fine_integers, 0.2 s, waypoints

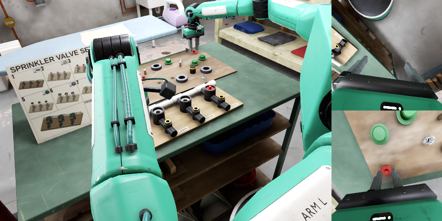R 648 -678 36, 0 0 -100, 71 71 0, 29. L 500 285 240, 0 0 -100, 0 100 0, 110. Base. Camera 255 620 629, 34 -72 -61, -93 -37 -8
64821,-67760,3611,12002,29007,16,2877,50034,28501,24024,11,-31391,-7,11000,0,0,0

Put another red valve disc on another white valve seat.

64822,-67777,3158,12000,28996,30,2878,50031,28514,24020,10,-31401,5,11000,2,3,0
